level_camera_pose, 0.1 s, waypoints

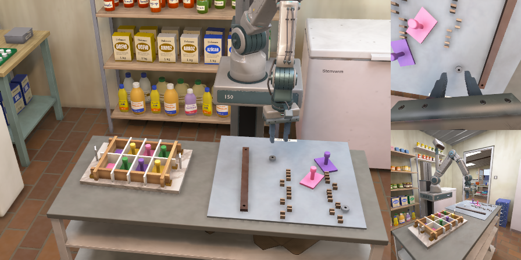R 255 891 1338, -1 100 0, -99 -1 -16, 36. Base. Camera 1009, -2 54 84, 100 3 0
R564723584499600500401499484036 B500500500

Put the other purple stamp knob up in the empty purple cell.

R587724582500600500402500479036
